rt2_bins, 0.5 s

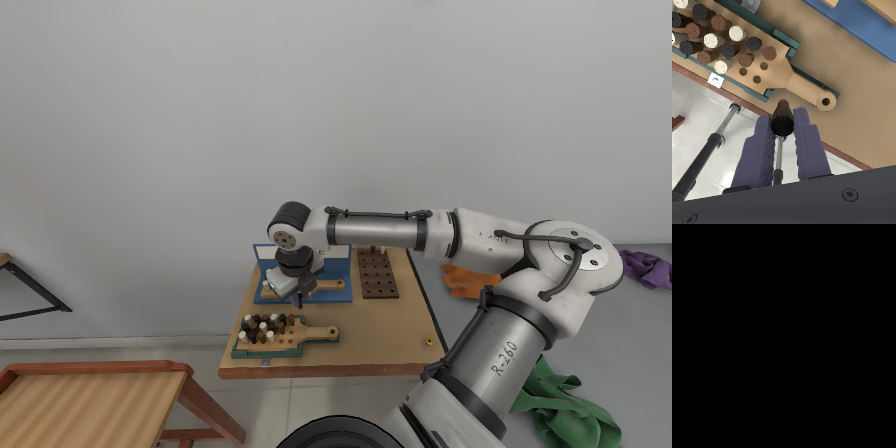R 567 102 196, 7 5 -100, 73 -68 1, 17. Base. Camera 257 4 648, 80 3 -60, 4 -100 0

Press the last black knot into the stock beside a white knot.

0 109 170 94 127 128 132 255 128 128 128
